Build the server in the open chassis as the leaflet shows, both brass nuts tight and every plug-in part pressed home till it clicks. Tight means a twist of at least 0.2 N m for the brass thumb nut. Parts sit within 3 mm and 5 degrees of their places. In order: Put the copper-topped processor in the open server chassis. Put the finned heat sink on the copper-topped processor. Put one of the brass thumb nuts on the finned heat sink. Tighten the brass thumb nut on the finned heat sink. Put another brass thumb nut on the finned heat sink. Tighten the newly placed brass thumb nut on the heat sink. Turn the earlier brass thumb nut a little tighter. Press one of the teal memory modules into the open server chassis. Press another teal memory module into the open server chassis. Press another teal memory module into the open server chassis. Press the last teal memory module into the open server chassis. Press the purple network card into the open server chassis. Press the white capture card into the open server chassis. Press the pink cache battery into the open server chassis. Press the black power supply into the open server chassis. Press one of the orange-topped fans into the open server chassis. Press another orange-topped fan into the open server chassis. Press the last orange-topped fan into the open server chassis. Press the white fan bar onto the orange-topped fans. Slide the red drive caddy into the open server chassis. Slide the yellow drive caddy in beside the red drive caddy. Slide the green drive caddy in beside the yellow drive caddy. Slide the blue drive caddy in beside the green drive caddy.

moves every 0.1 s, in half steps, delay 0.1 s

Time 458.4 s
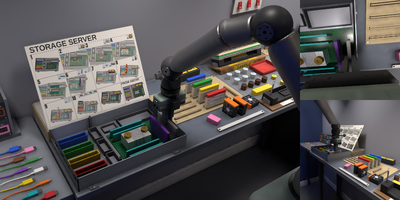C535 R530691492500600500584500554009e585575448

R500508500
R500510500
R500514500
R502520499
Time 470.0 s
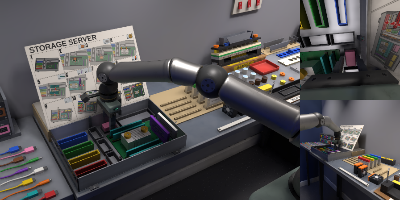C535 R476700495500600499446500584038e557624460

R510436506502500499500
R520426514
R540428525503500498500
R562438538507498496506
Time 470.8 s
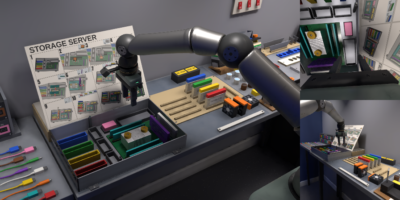C535 R496678508504600507445497583050e570600463

R587496558509498492500
R586496561508498493507
R583496567508498493500
R576496571509498492506
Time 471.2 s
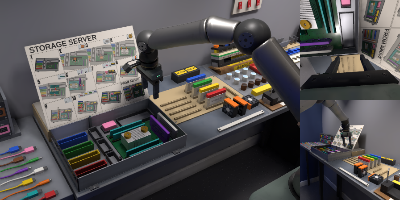C535 R516677522509599514443494582064e580590465

R572496576510498494500
R569496578510498494507
R564496583509498492500
R559498586509498492507
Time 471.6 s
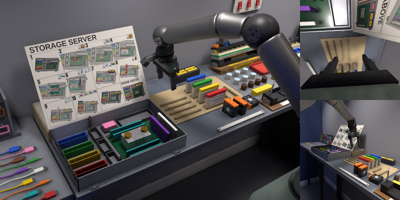C535 R532676539514597521442491581077e587588469

R553498592510498494500
R550496594510498494506
R544496595509498495500
R540496597509498495507
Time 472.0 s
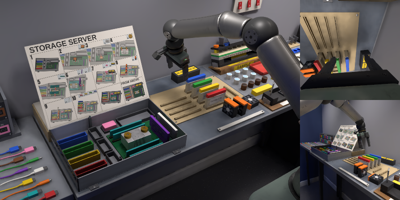C535 R544675560519594528440488579090e589593477

R541496599510498494500
R541500594510498494506
R536512586509498495500
R529526573509498495505
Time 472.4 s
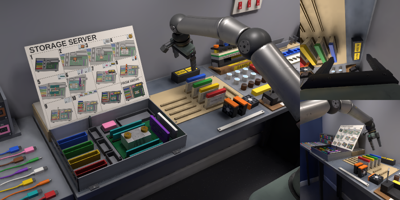C535 R553675581522591534438486577103e591605486

R520544551
R513552530503500498500
R506550515
R500540504
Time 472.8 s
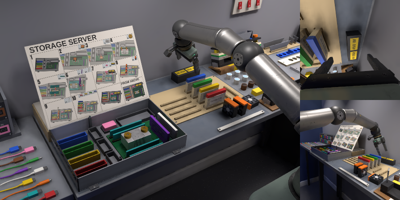C535 R557684591524590537437485576108e590620493

R500522500
hold
hold
hold
hold
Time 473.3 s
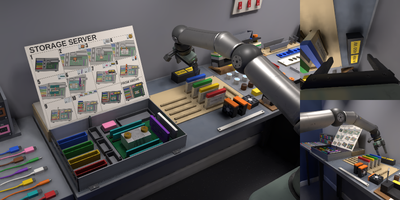C535 R557688591524589538437484576108e590622493

R503512505
R506524510
R508530514
R507528512
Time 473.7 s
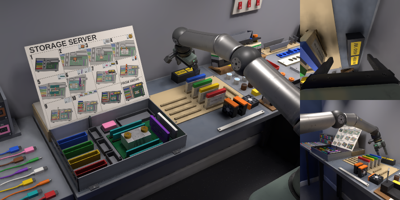C535 R558692593524589538437485576108e590625494

R506526510
R505520509
R503510505
hold
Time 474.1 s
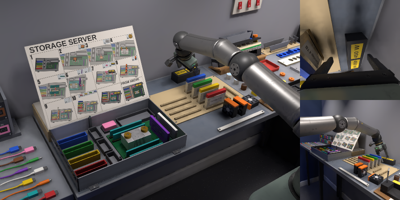C535 R559697595524589538437485576108e591631496

hold
R500500500500498500460
R500500500500498500460
R502500499500500500460
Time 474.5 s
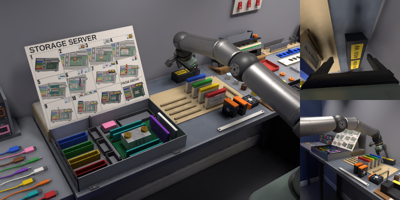C535 R559697595524589538437484576091e591631496

R502502499500502500460
R502500499500500500460
R500502500500500500490
R500502500500500500490
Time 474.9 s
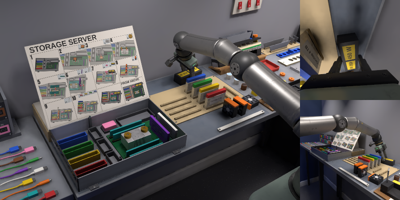C535 R559697595524589538437484576051e591630496

R500502500500500500490
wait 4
R500480500
R501458497
R498428492
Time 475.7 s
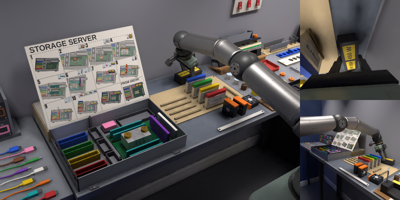C535 R559695595524590537437485576051e591630496

R493410481
R483408463
R475416445502502499500
R467434427499502498500
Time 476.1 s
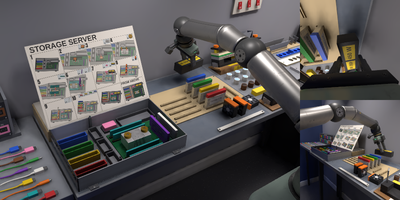C535 R557677589524589538437484576051e591616492

R461454414499502498500
R458472408499502498500
R455482406
R450488406497502499500
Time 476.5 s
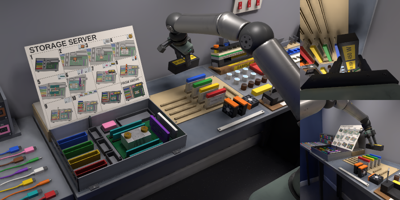C535 R548668570525589537438486577051e589598480

R447490408
R444490412499502498500
R443488413499504498500
R437488416
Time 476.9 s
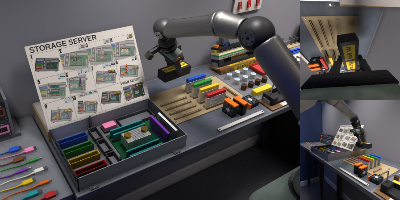C535 R536667549526590535439487578051e584590469

R433490421499502498500
R430490423
R426492425498502501500
R426496425498502501500
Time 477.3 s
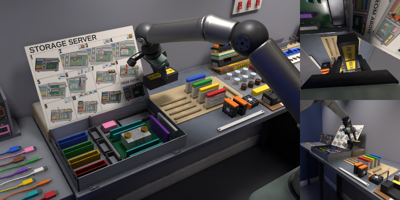C535 R521665531527590534441488580051e577590461

R427504429499502498500
R434518439
R448534450
R463546464500502500500
